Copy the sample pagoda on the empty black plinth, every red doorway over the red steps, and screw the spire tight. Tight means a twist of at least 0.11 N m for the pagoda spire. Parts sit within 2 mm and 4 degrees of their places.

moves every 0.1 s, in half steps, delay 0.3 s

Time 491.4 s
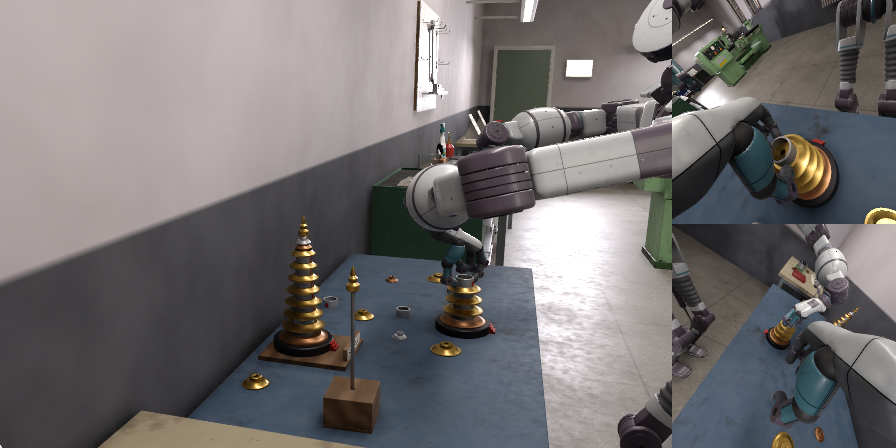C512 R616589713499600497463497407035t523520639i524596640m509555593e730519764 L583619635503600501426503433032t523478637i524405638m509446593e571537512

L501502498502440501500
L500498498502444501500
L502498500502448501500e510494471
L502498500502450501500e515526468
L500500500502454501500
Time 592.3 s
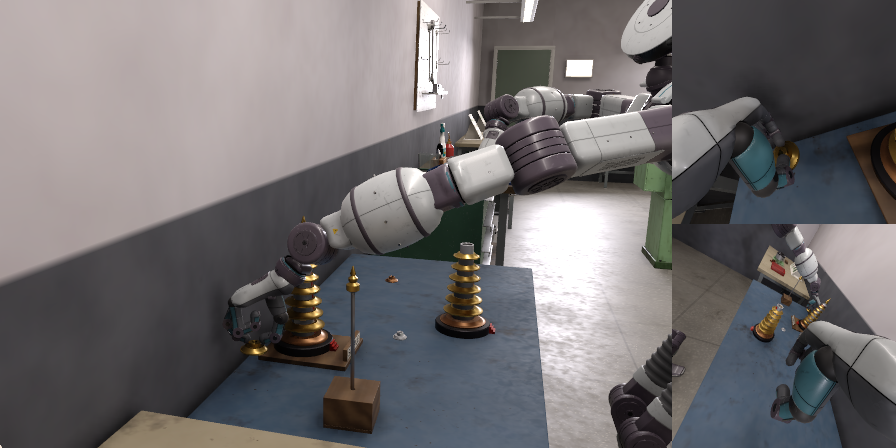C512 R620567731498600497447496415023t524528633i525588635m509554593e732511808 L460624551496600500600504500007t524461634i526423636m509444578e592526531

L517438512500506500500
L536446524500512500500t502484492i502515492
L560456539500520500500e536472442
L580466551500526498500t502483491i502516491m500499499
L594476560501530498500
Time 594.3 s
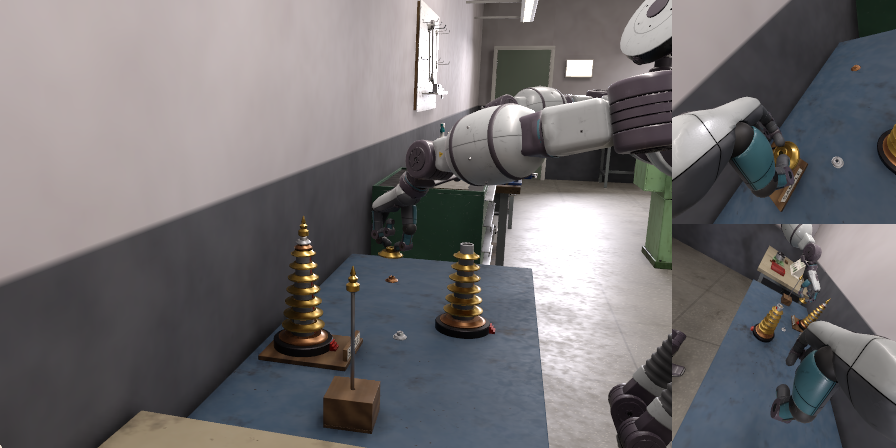C512 R620567731498600497447496415023t524528633i525588635m509554593e732511808 L539587603497600502563504423007t524461634i527423636m509444580e623506493

L597484566501532498500e490492509
L594488562501530498500e486492511
L578492552501526498500
L554494539500520498500
L532506521
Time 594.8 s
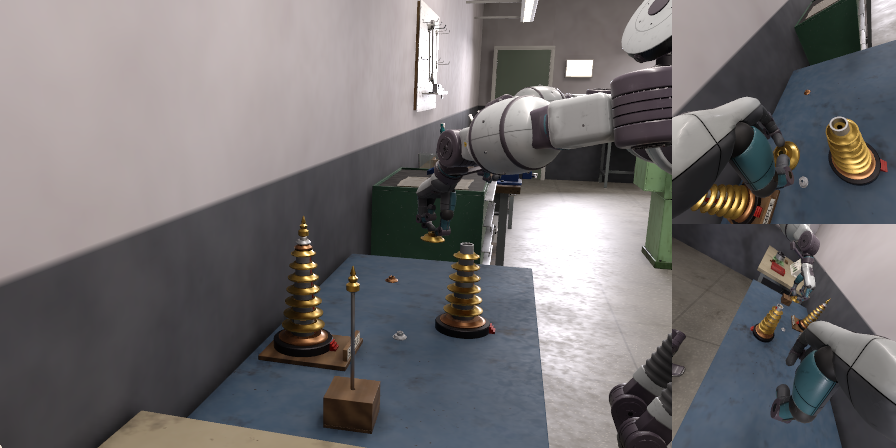C512 R620568731498600497447497415023t524528633i525588635m509554593e732511808 L565582620498600503538504407007t524461634i527423636m509444580e622505494

L514506509501504498500
L505504503
hold
Lt503482491m500500499
hold
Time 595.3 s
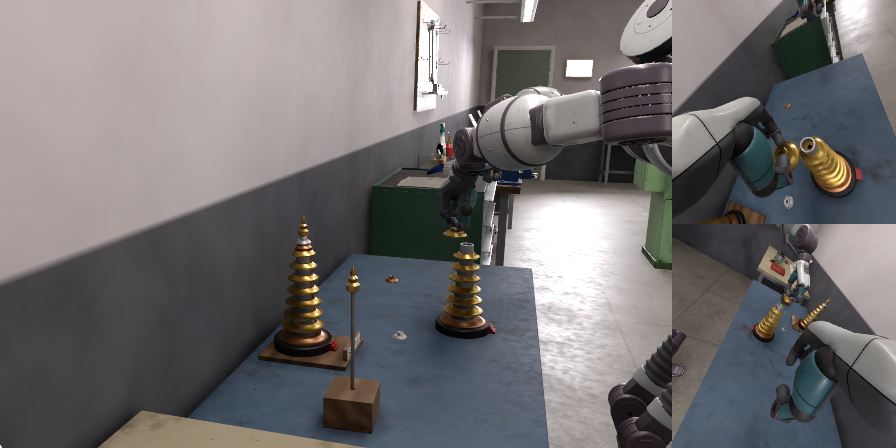C512 R620567731498600497447496415023t524528633i525588635m509554593e732511808 L575582627499600503527503404007t524461634i527423636m509444580e620504496

hold
hold
L500500500
hold
hold
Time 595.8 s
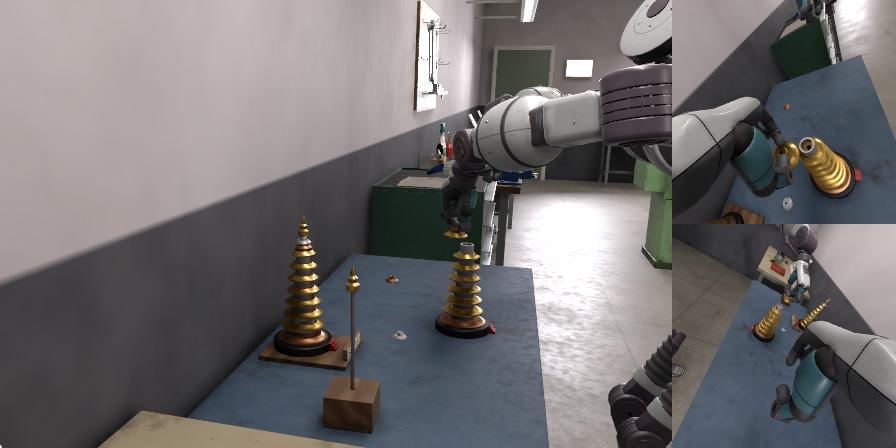C512 R620567731498600497447496415023t524528633i525588635m509554593e732511808 L575582628499600504526504404007t524461634i527423636m509444579e620504496

hold
L500492500
L500484498
L490470494500496500500
L478456487500488500500
L459440475500478500500e519478485
L442428462498470500500
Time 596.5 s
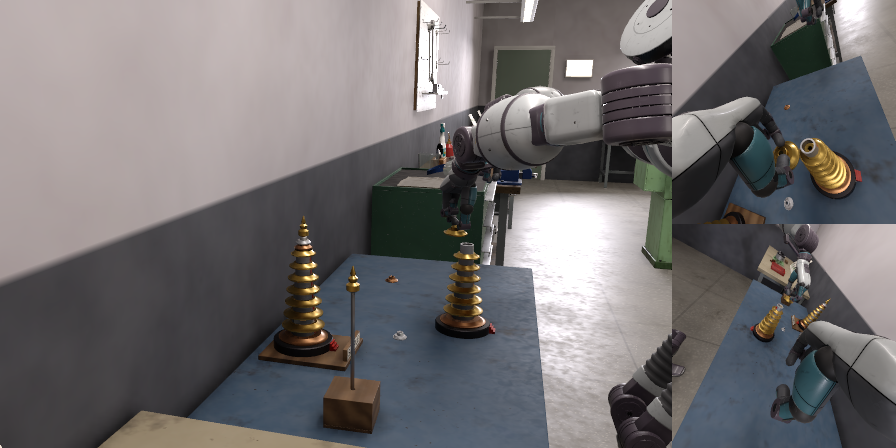C512 R620567731498600497447496415023t524528633i525588635m509554593e732511808 L575579627499600504527504404007t524461634i527423636m509444579e620504496

L430422455498466500500
L423426450500462500500
L416434446500460500500
L411448443498458500500e509482496
L406468440498458500500e502482501
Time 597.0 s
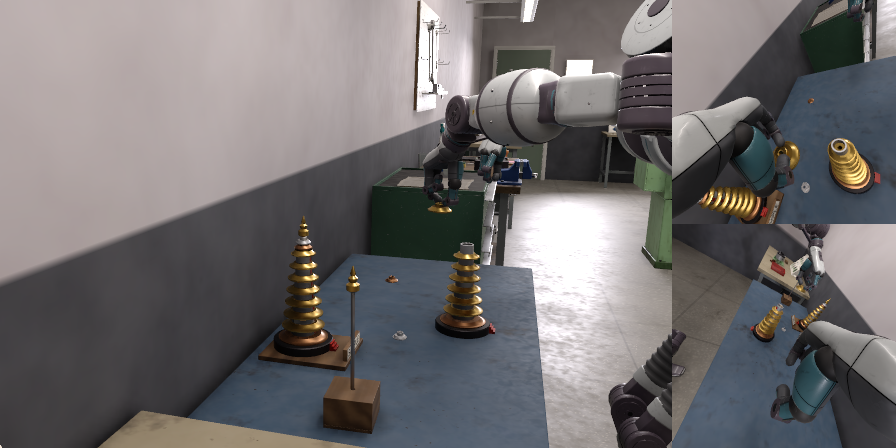C512 R620568731498600497447496415023t524528633i525588635m509554593e732511808 L562563619499600503549503413007t524461634i527423636m509444579e625500493

L401484437499460502500
L399496435499460502500
L396500434499458502500
L396502432497458503500e481492517
L396502432497460503500e476488522
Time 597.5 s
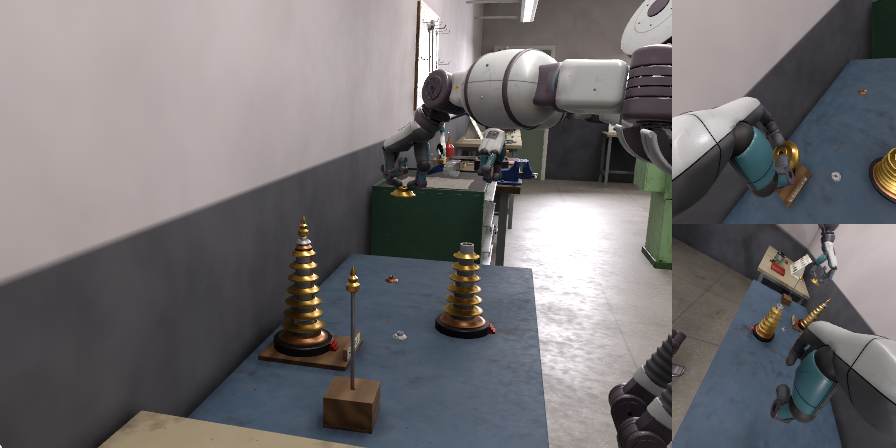C512 R620567731498600497447496415023t524528633i525588635m509554593e732511808 L534553601498600503580503440007t524461634i527423636m509444579e626497492

L396500434499460502500e471486527
L396502434499458502500e470486530
L396500434497458503500e465486535
L396502434497460503500e460490540
L402512439499460502500e459494542
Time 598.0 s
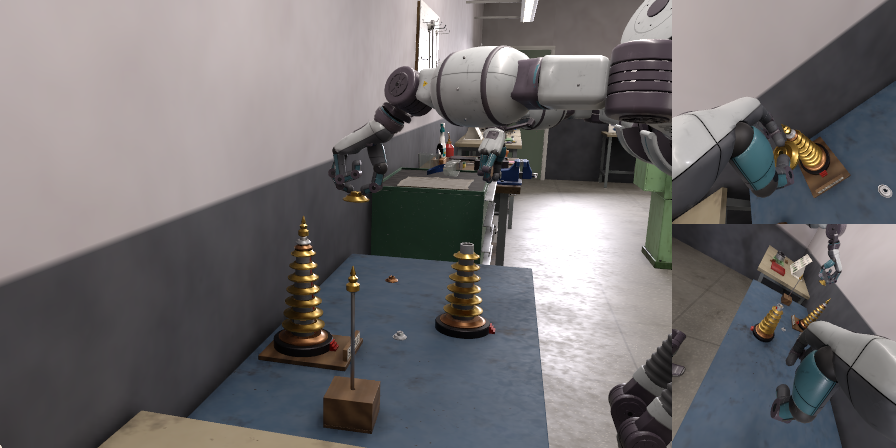C512 R620567731498600497447497415023t524528633i525588635m509554593e732511808 L510553585498600502595503470007t524461634i527423636m509444579e621495496

L413534442498458500500e457500545
L425556452497458503500e457506545
L438580461497460503500e457516547
L447602467497460503500e456528547
L452608470497460503500e453534552
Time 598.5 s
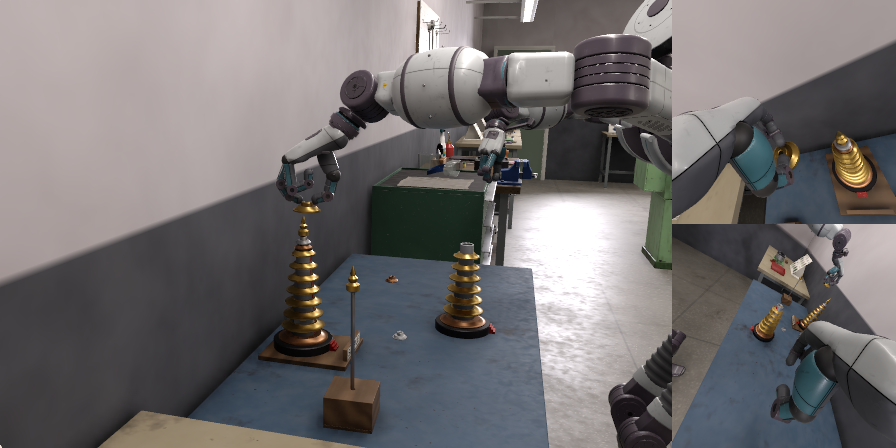C512 R620567731498600497447497415023t524528633i525588635m509554593e732510808 L483559567498600501599502511007t524461634i527423636m509444579e609494509

L456614471497458503500e453540556
L457614473497458503500e449546565
L457616475497460503500e449556571
L457616475496462501500e451564579
L462606476498466500500e456566578
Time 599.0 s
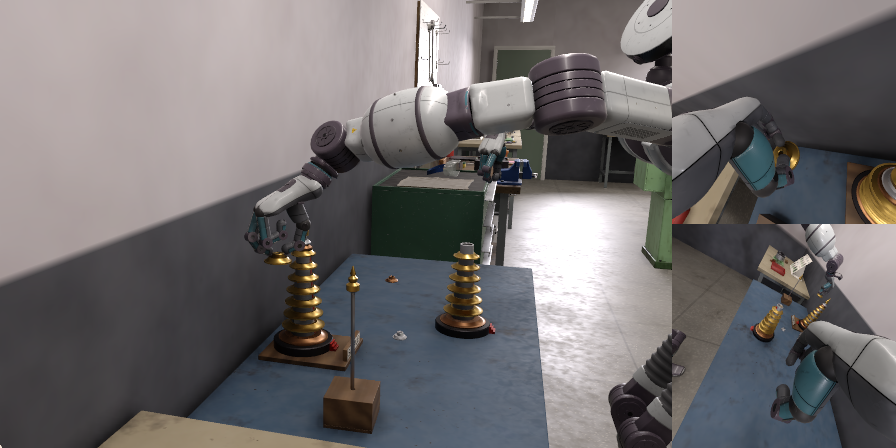C512 R620567731498600497447497415023t524528633i525588635m509554593e732511808 L470587558498600499588502547007t524461634i527423636m509444579e596503524

L471594482498472500500e465566572
L483578488497480503500e478556554
L490564494497490503500e485544540
L498556499
L500550502
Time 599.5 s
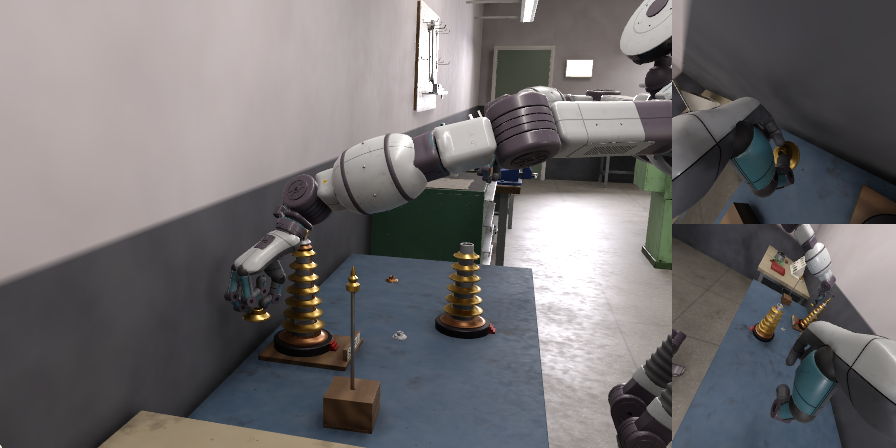C512 R620567731498600497447497415023t524528633i525588635m509554593e732510808 L460612553498600498572502569007t524461634i527423636m509444579e586520542

L502548500
L500546500
L500546500500498500500
L500544502
L502544500
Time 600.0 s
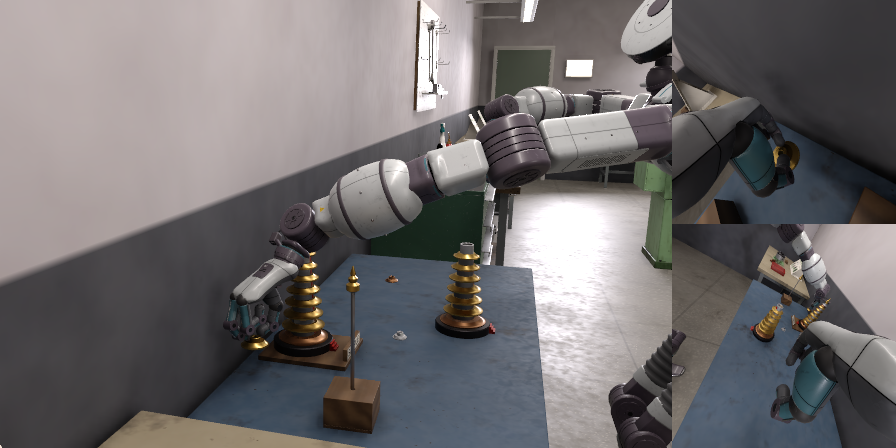C512 R620567731498600497447496415023t524528633i525588635m509554593e732511808 L460625552498600497571503570007t524461634i527423636m509444579e585527546

L502544500e498526519
L500546500e499528523
L500544500e499530523
L500540500
L500532500
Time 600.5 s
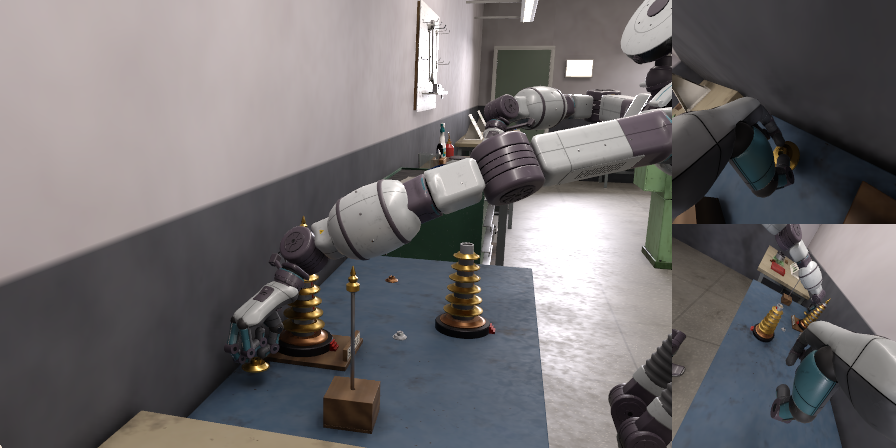C512 R620567731498600497447497415023t524528633i525588635m509554593e732511808 L460638552498600498570503571007t524461634i527423636m509444579e584537553

L502524500
L500514502
hold
hold
hold
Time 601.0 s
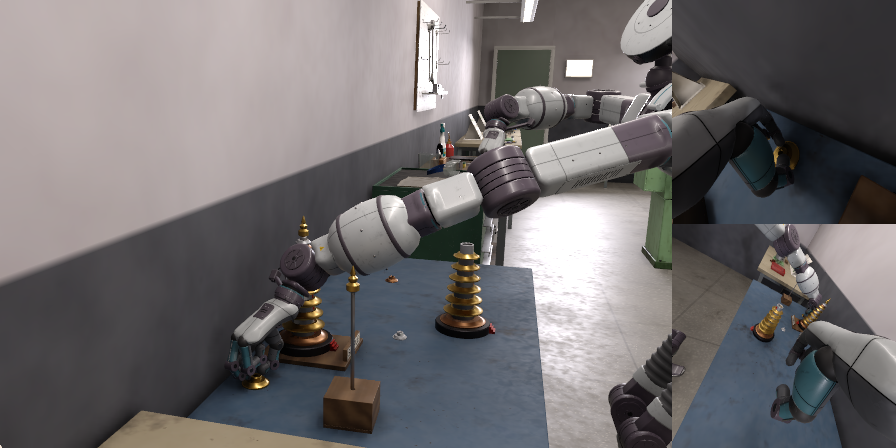C512 R620567731498600497447496415023t524528633i525588635m509554593e732511808 L460645552498600498570503571007t524461634i527423636m509444579e584543557

L500512502t503487494i502513493
Lt501495498i501505498
Lt500501500i500500501
Li500499500
L500508500t500502500
Lt500502500i500498500
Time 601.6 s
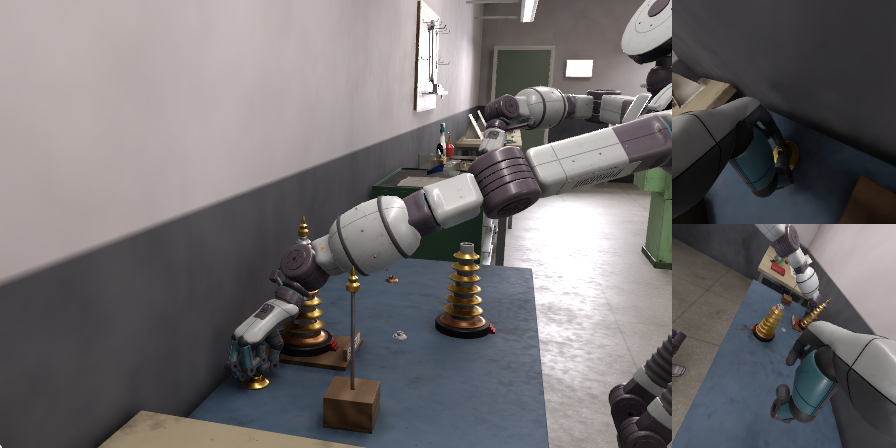C512 R621567731498600497447496415023t524528633i525588635m509554593e732511808 L460645552498600497570503571007t524461633i527423636m509444579e584544557

Lt500504500i500496501
Lt500508502i499491501m500501504
Lt500511502i498487501m500502508
Lt500512500i497486500m500502509
Lt500511500i498494500m500500508
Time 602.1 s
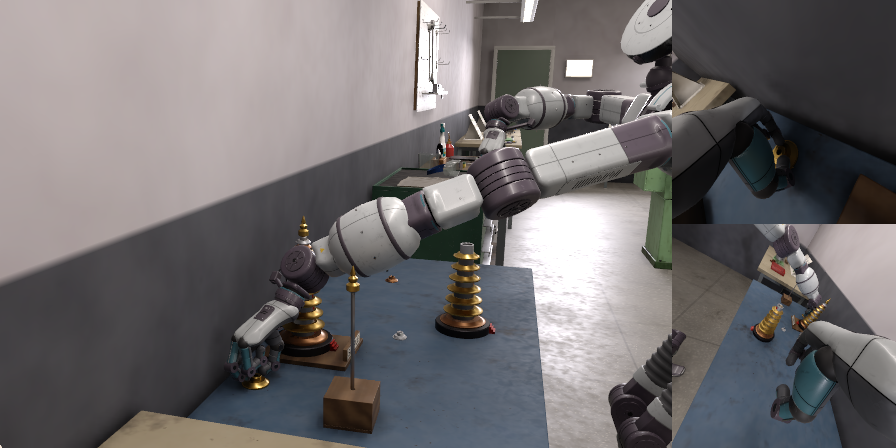C512 R620567731498600497447496415023t524528633i525588635m509554593e732511808 L460646552498600497570503571013t524465633i527419635m509444580e584544557

Lt500502499i500501499m500500506
Lt500497500
Lt500495500i500503500m500500502
hold
Li500501500
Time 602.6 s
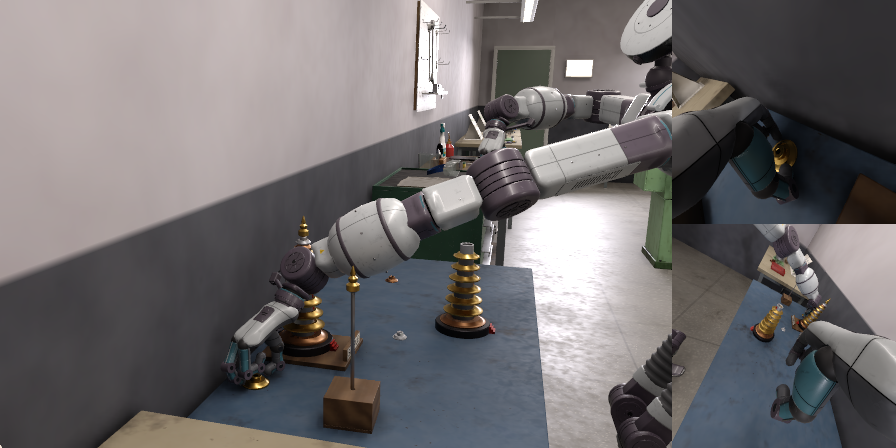C512 R620567731498600497447496415023t524528633i525588635m509554593e732511808 L460646552498600497570503571028t524476633i525409635m509446591e584544557

L500500500
L500492500
L500482500
L500466500
L500452502
L500434500
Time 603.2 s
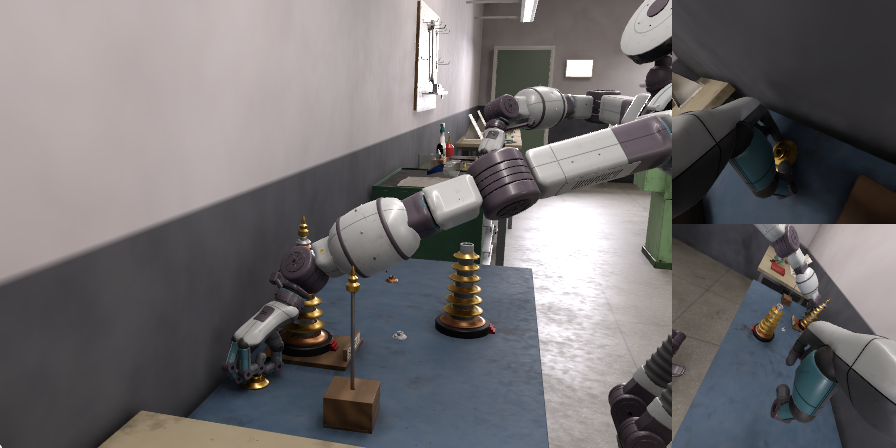C512 R620567731498600497447496415023t524528633i525588635m509554593e732511808 L460646552498600497570503571023t524472633i525411635m509446592e584544557

L500428500e503442469
L500424500e502442473
L500424500e504446474
L500424500e506452474
L500426500e507454478
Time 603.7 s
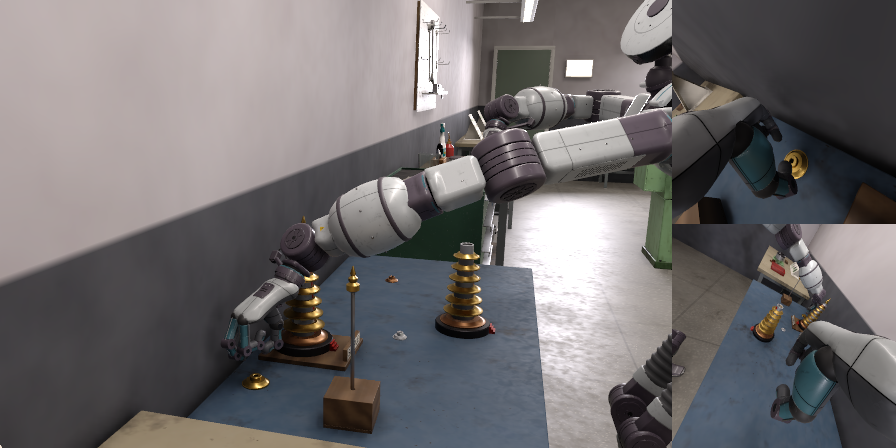C512 R620567731498600497447496415023t524528633i525588635m509554593e732511808 L460632552497600497570504571023t524472633i525411635m509446592e585533549

L502426501500502500500e508454473
L510428500500506500500e514452464
L535440500501514498500e530450436
L558448501501524498500e548458405
L584462501501534498500e567474380
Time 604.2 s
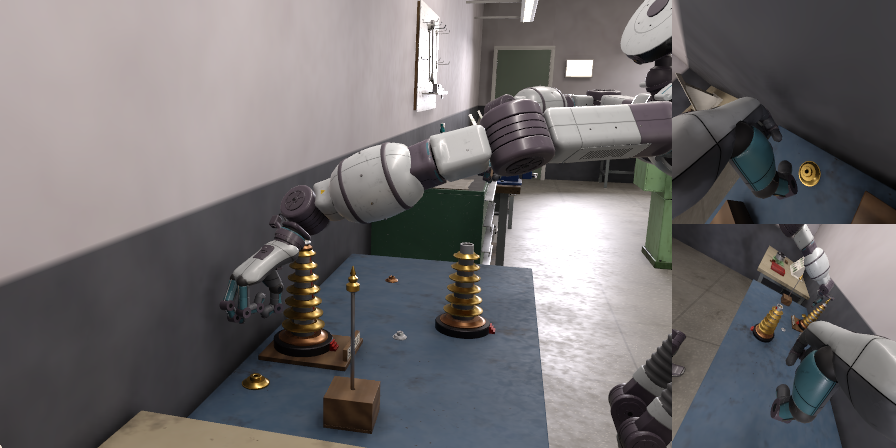C512 R620567731498600497447496415023t524528633i525588635m509554593e732511808 L460612553497600497571504571023t524472633i525411635m509446592e586519542

L599470502502540500500e580480375
L610472503502546500500e589482379
L620476505501550498500e597486385
L627476506503552497500e606494389
L628476505503552497500
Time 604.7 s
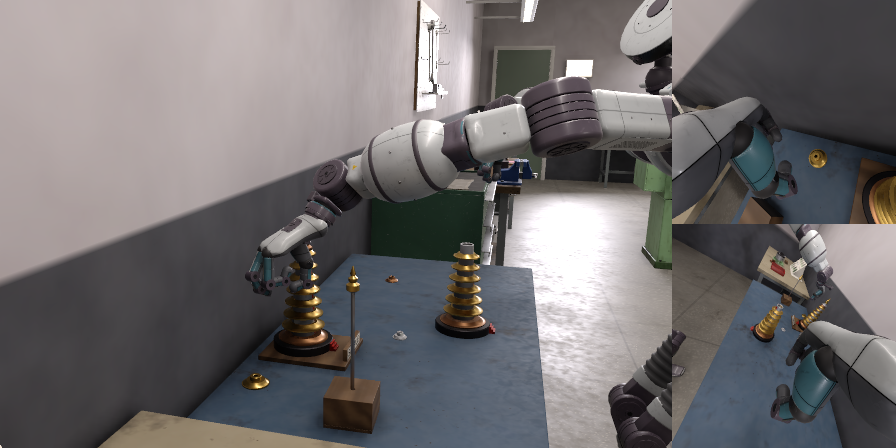C512 R620567731498600497447496415023t524528633i525588635m509554593e732511808 L477599553496600497585504552023t524472633i525411635m509446592e600509517

L628476503503552497500
L626476504503552495500
L626476504503552495500
L627476506503552497500
L620478513501552498500
